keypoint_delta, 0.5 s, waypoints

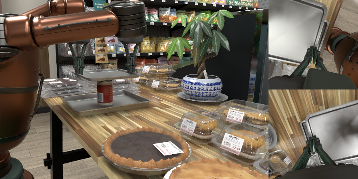R -13 150 1139, 0 100 -1, -87 -1 -49, 2. L -241 152 1079, 0 100 0, -87 0 -49, 2. Camera 319, 0 21 98, 100 -1 0

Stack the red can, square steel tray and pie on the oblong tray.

R493513521496500501503500505 L492514522504500502496499498
